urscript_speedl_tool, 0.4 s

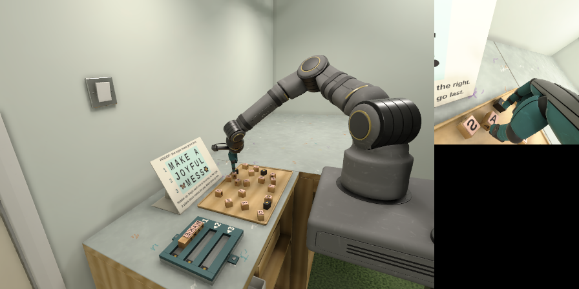R 43 398 879, 0 100 -1, 9 1 100, 19, tips 13 17 104, 13 62 105, 5 36 62. Base. Camera 452, -2 31 95, 100 7 0

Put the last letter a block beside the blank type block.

speedl(in_tool([0.001, 0.000, 0.053, 0.00, 0.00, -0.04]), a=5)
rq_move(220)
set_thumb([0.001, 0.012, 0.000])
set_index([0.000, -0.016, 0.000])
set_middle([0.000, 0.000, 0.000])
set_base([0.000, 0.000, 0.000])
